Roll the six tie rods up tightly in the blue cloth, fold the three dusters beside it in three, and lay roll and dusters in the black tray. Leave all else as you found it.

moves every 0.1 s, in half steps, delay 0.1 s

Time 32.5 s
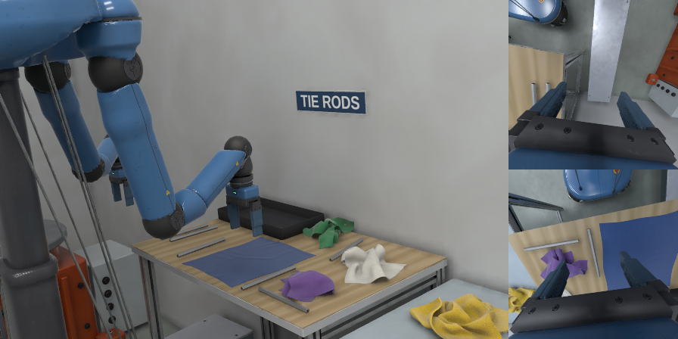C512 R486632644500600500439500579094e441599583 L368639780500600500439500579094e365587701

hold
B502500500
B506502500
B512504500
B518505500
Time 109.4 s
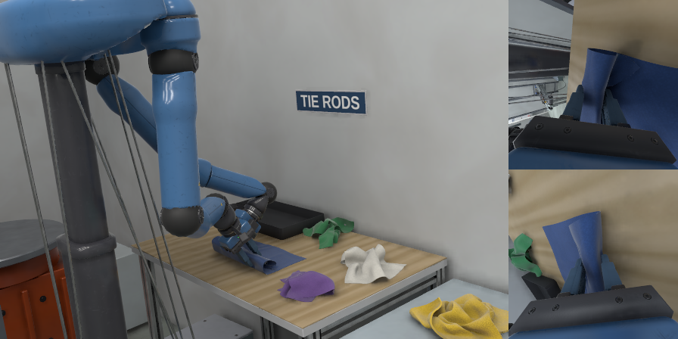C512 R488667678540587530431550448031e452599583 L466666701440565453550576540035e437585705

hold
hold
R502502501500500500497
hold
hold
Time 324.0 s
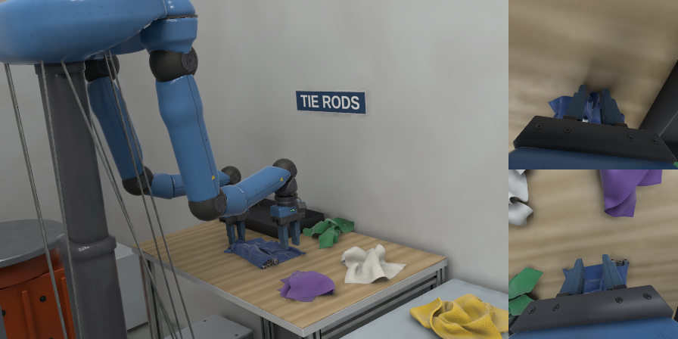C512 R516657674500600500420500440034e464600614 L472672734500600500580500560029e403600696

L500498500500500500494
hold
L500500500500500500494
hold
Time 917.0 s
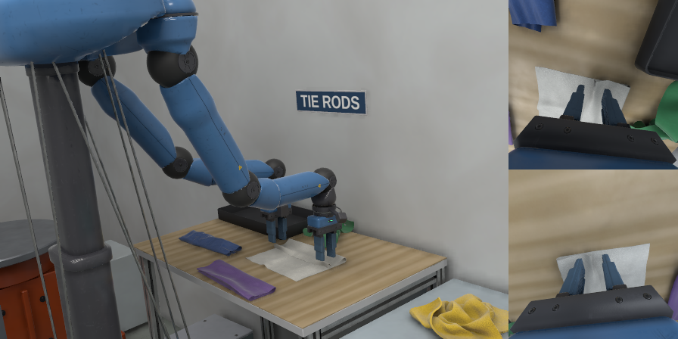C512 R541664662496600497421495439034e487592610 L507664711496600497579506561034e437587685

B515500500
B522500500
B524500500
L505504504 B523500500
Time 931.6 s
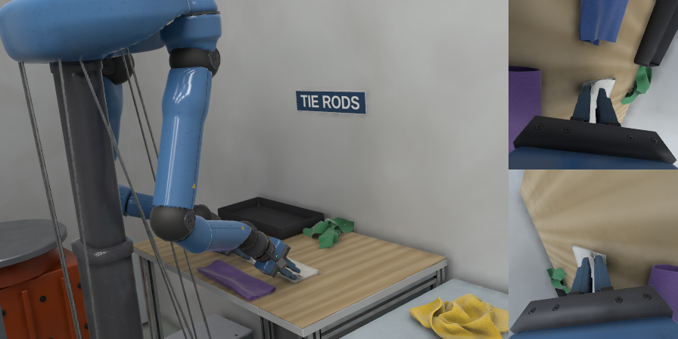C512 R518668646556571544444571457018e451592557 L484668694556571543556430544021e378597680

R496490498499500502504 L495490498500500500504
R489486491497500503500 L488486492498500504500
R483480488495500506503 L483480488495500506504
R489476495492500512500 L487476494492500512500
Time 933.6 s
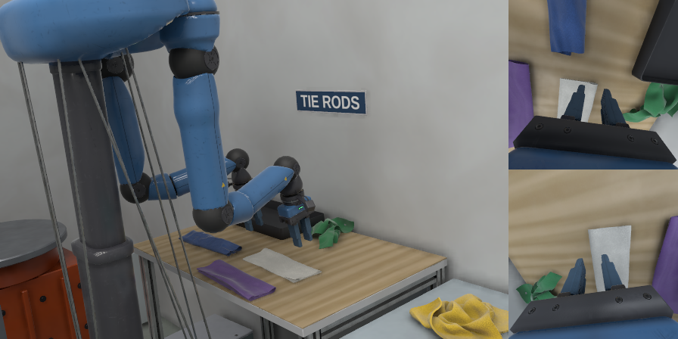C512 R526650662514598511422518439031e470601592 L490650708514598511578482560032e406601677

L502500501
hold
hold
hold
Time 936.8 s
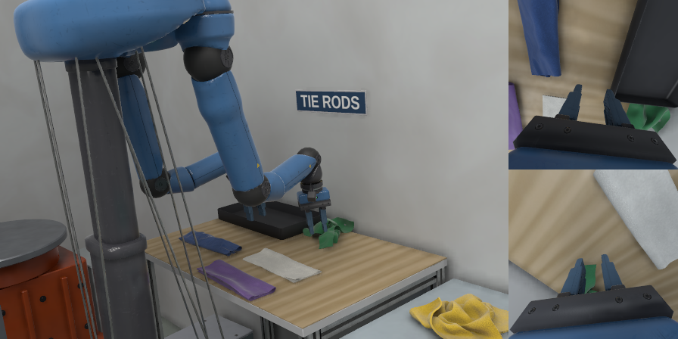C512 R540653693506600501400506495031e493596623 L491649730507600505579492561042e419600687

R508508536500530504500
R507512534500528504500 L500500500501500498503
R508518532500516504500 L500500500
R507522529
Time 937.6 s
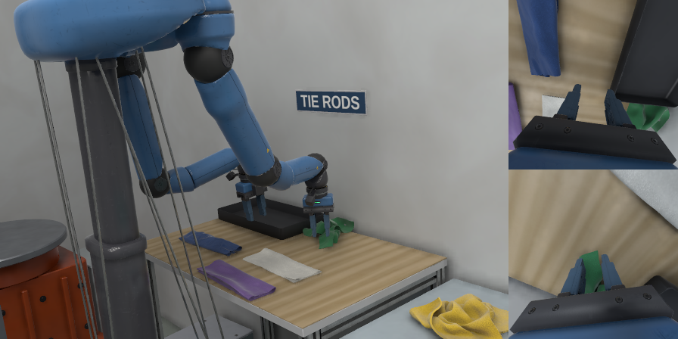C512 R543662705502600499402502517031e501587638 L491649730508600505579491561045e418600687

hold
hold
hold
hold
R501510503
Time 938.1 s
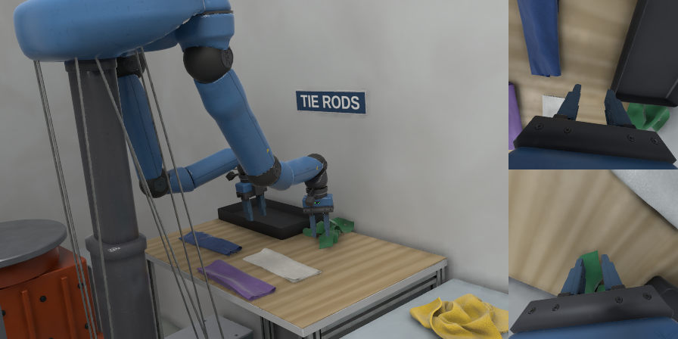C512 R543662705502600500402502517031e501587638 L491649730508600505579491561045e418600687

R501522503501502498503
R501524503
R501524503500502500500
R501522503500502500500
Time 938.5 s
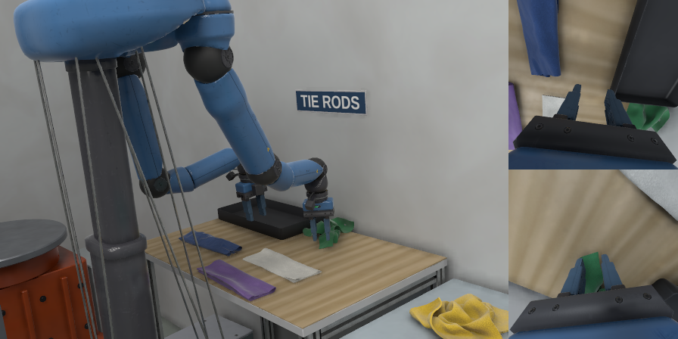C512 R543665706503600500402503518031e502586640 L491649730508600505579491561045e418600687

R501518503
R502514501
R500514500
R500512500
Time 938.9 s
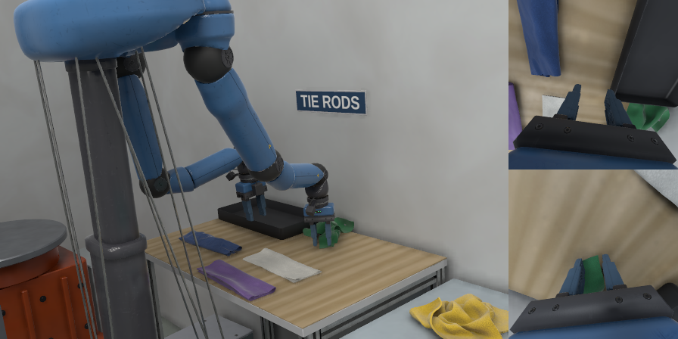C512 R543669706503600500402503519034e503584642 L491649730508600505579491561045e418600687

R500510500
hold
R499504497500500500496
R501504498
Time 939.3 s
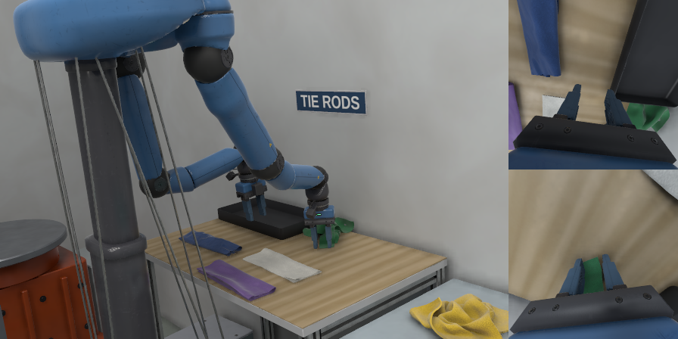C512 R543672706503600500402503519034e504584643 L491649730508600505579491561045e418600687

R503504499500500500492
R505504498
R503504497499500502496
R503504497
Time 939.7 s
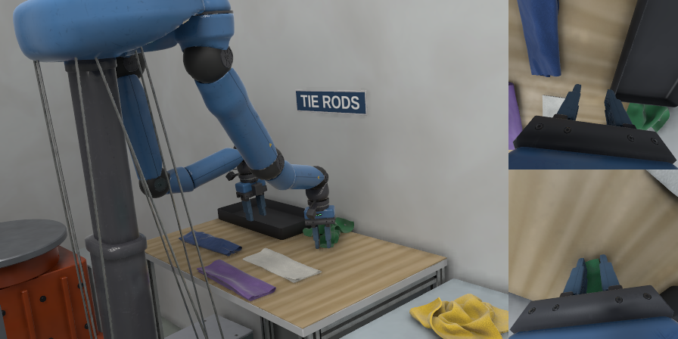C512 R544672707503600500402503519026e504584643 L491649730508600505579491561045e418600687

R503504497497500501495
R503504497
R502504496500502500496
R504504495
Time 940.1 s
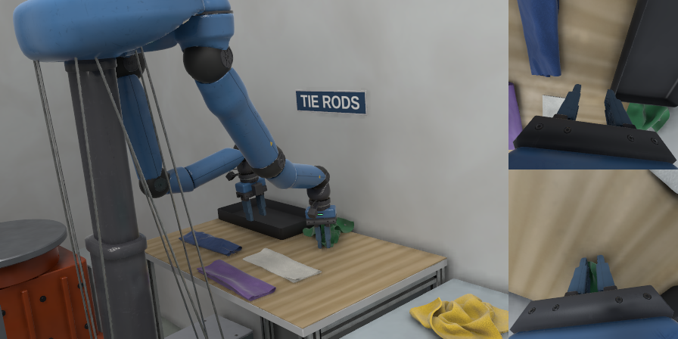C512 R545672706503600499402503519017e505583644 L491649730508600505579491561045e418600687

R504504495499500502496
R503504497
R503504497500500500496
R504504495
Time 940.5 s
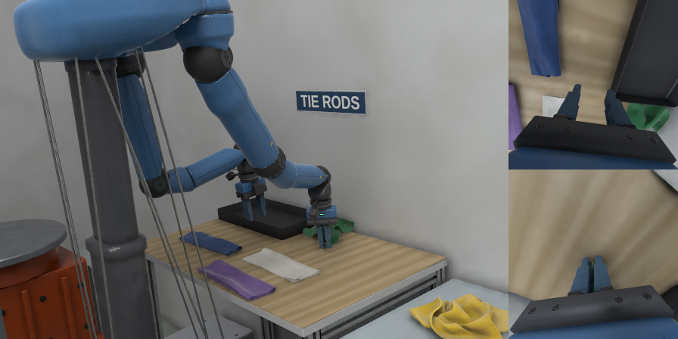C512 R546672706503600500402503519011e505583644 L491649730508600505579491561045e418600687

R504504495500500500495
R503504497497500501495
R503504497
hold
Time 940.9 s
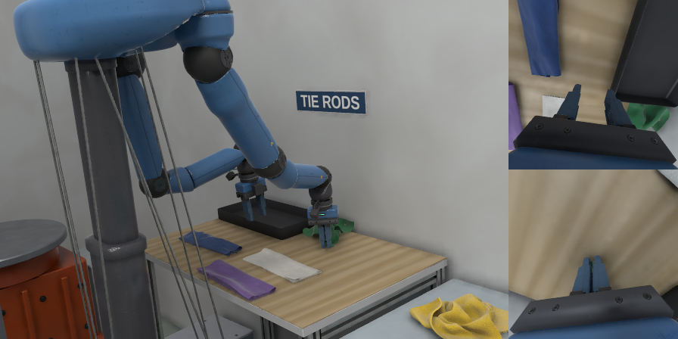C512 R547672706503600500402503519008e506582644 L491649730508600505579491561045e418600687

hold
hold
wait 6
R499494493499498502500
R499484487501494503500
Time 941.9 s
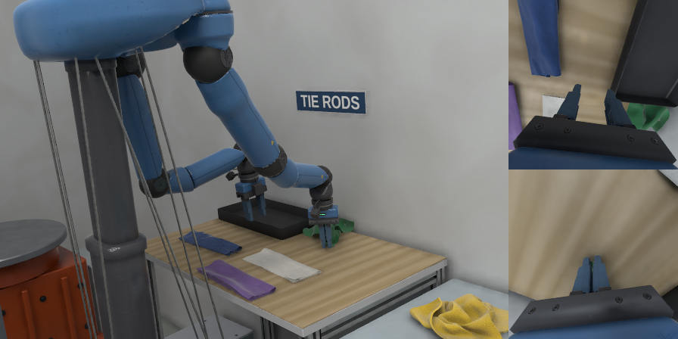C512 R547671706503600499402503519008e506582644 L491649730508600505579491561045e418600687

R499476487501492503500
R498474484501492503500
R502476477499492502500
R506482468499488502500
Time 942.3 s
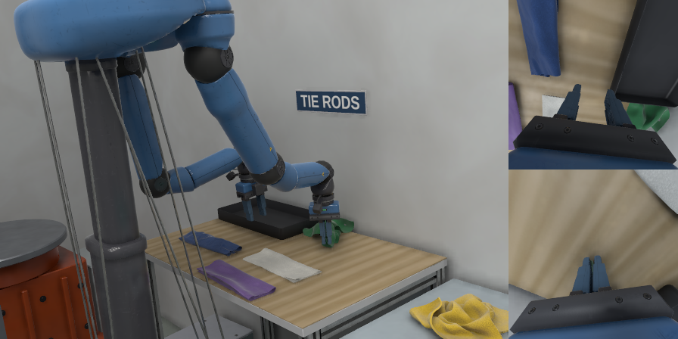C512 R547667702501600500401501513008e504586639 L492649730508600505579491561045e418600687

R510488458500484500500
R516490450500484500500
R518492445500482500500
R518494445500482500500
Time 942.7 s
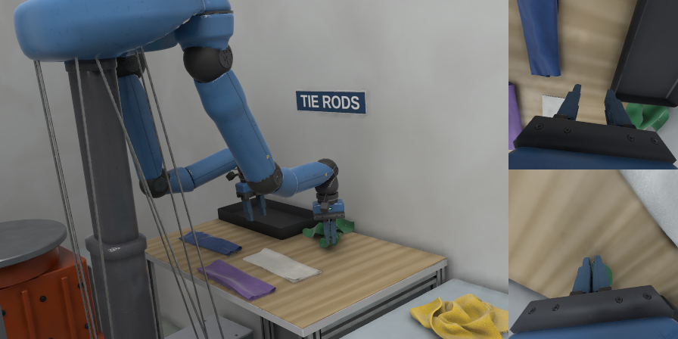C512 R550664693500600501400500501008e502590631 L491649730508600505579491561045e418600687

R517494446500482500500
R519494447498482499500
R521496448498484499500
R522498451500484500500
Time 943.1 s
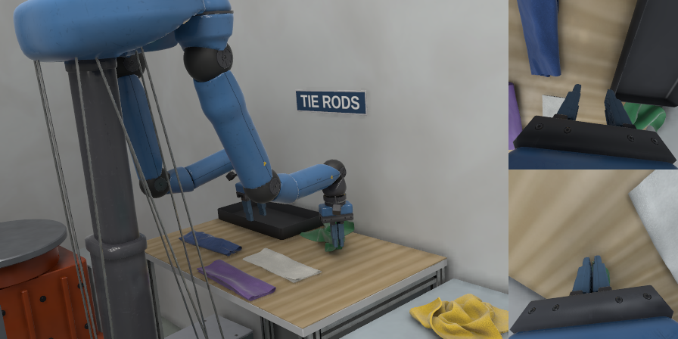C512 R554662681501600500401501487007e500594623 L491649730508600505579491561045e418600687

R524498451500484500500
R526498452498486499500
R526500452498486499500
R526500452500486500500
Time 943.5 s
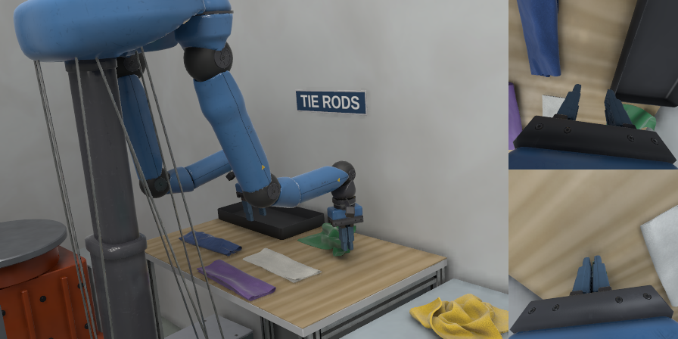C512 R559662670500600500403500476007e499596618 L491649730508600505579491561045e418600687

R527500455500486500500
R527500455500486500500
R523500458498488499500
R520500465498490499500
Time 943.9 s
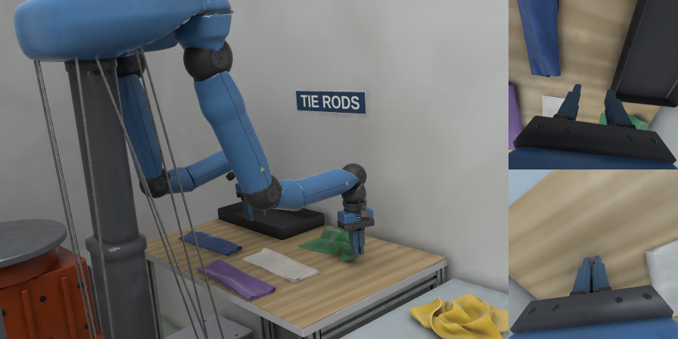C512 R565662660500600501406500465007e500596614 L491649730508600505579491561045e418600687

R512500479500494500500
hold
hold
hold
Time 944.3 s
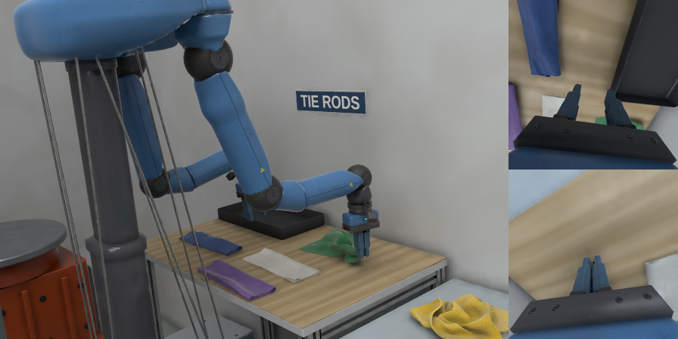C512 R568662656500600500408500462007e501596612 L491649730508600505579491561045e418600687

hold
hold
hold
hold
L521504487499498502500
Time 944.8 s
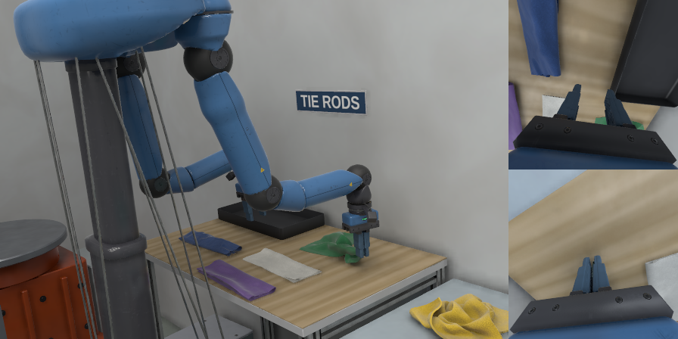C512 R567662656500600500408500462007e501596613 L491649730508600505579491561045e418600687

L542510475
L559514465498498504500
L569518458
L574518456497498503500
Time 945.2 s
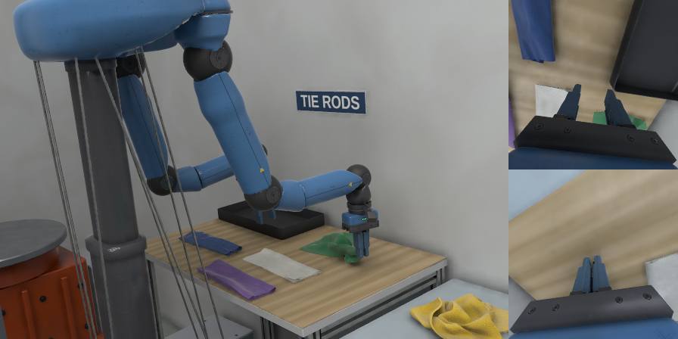C512 R567662656500600500408500462007e501596613 L502652724505600505578493562045e424600688

L574518456497498503500
L574516456497498503500
L569518458497498503500
L555524465
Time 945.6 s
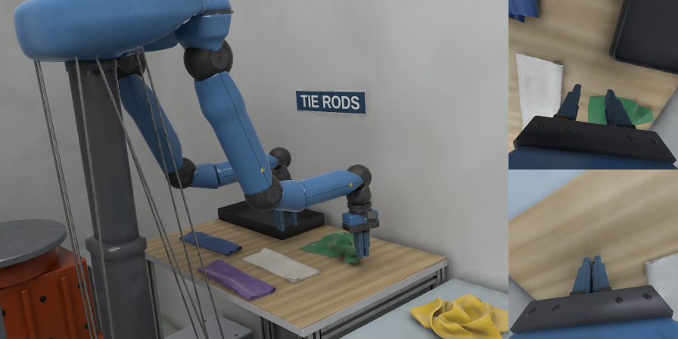C512 R568662656500600500408500462007e501596613 L518656714502600503577497564045e438596690

L540528474499498502500
L528532482
L520536485
L515538487
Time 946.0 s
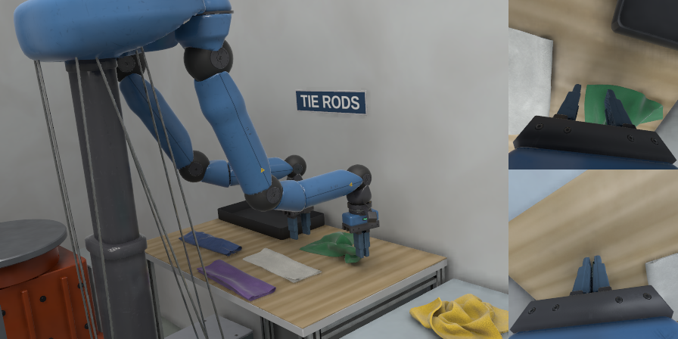C512 R568662656500600500408500462007e501596612 L527663709500600502576498564045e449592691

L513536490
L509528495
L503520497
L501514498
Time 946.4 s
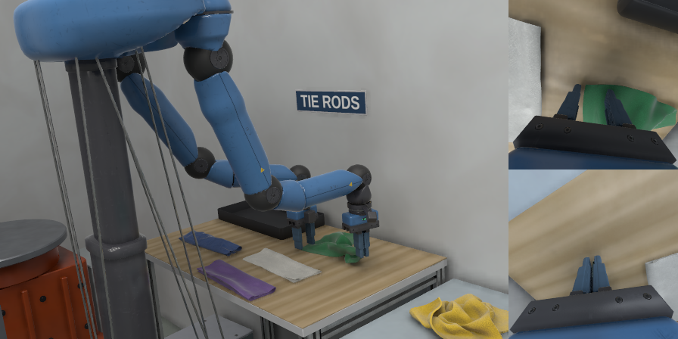C512 R568662656500600500408500462007e501596612 L529670707501600502576498564045e453589691

L500512500
L500506500
L498504499498500499495
L500504500
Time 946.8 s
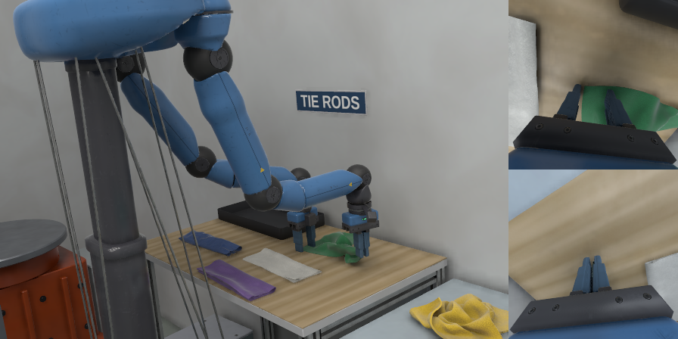C512 R567662656500600500408500462007e501596613 L529672707501600502576498564045e454589691

L501504503500500500490
L501504503
L501504503499500502496
hold
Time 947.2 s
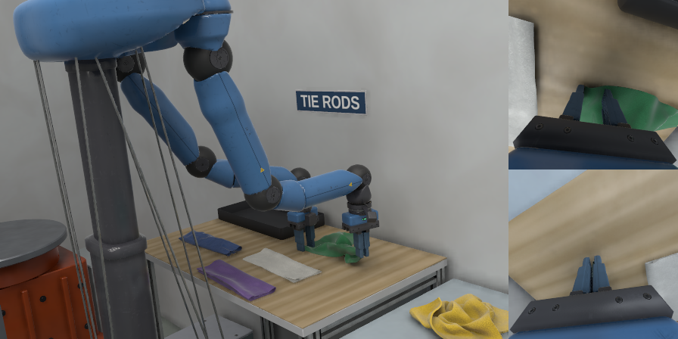C512 R567662656500600500408500462007e501596613 L530672708502600502576497564031e454589691

L501504503499500502496
L503504503
L503504503500500500496
hold
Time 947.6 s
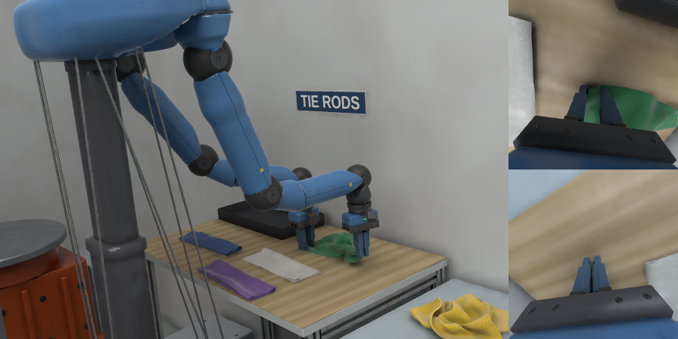C512 R567662656500600500408500462007e501596613 L531672708501600502576498564023e456588691

L501504503500500500495
hold
L500504504499500502496
L502504505
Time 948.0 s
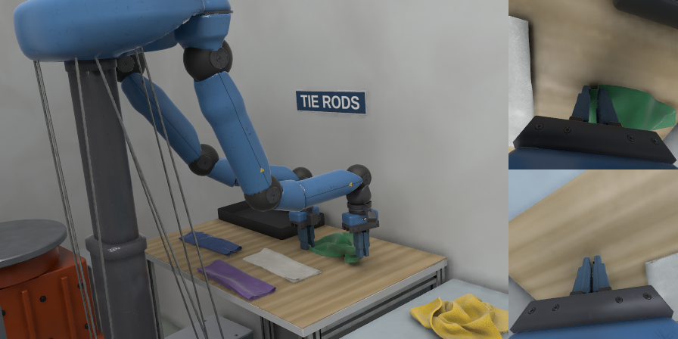C512 R567662656500600500408500462007e501596613 L531672708502600502576497564013e456588691

L503504503500500500497
L503504503
L501504503498500499496
L502504505
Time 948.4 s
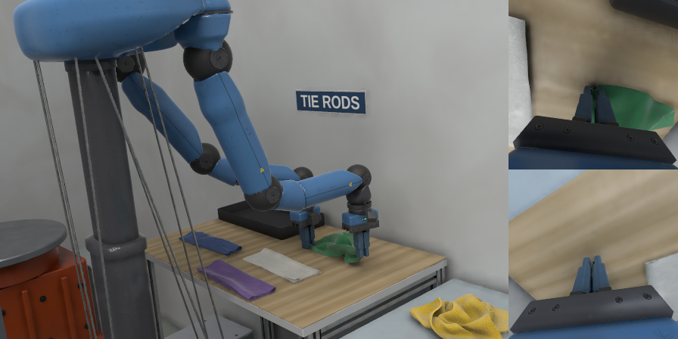C512 R567662656500600500408500462007e501596613 L532672709502600502577497564011e457587692

L502504505499500502495
L503504503499500502495
L503504503500500500495
hold
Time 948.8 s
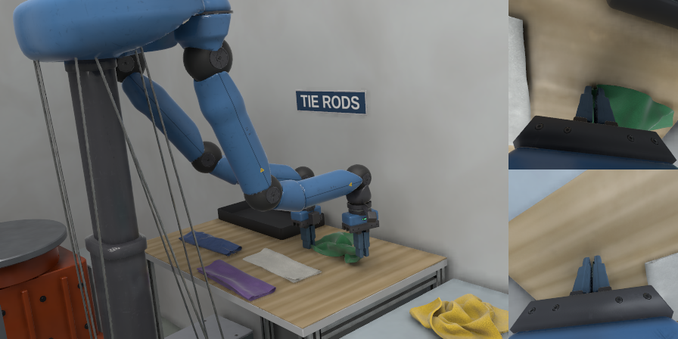C512 R567662656500600500408500462007e501596613 L533672710501600501576498564009e459586693

hold
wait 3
R501490503502494496500 L497486503501502498500
R500482504502490495500 L494466504503502497500
R498476505502488495500 L491454505503502497500
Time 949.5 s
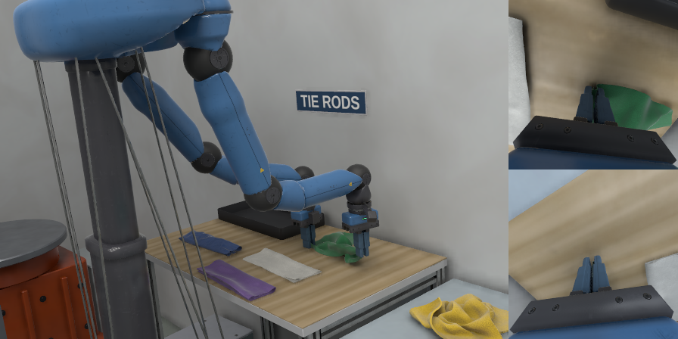C512 R568661656501600501408501460007e500597612 L533671710502600502577497564010e457587692

R496470505505486494500 L492450503504502495500
R495464506507486490500 L489444504506502492500
R493460506508490486500 L487440505509502489500
R491448509513490482500 L484434506514502484500
